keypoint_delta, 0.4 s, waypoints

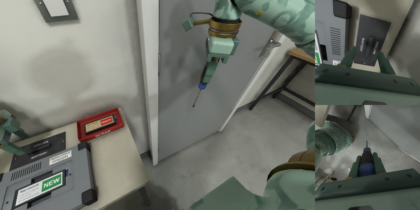R 156 230 344, -1 100 1, 22 0 98, 29. L -482 426 210, 1 100 1, -45 0 90, 58. Base. Camera 504, 0 73 68, 100 0 0

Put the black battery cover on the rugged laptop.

R501499500506500527493500471 L495501505498499499498500499 B500500500
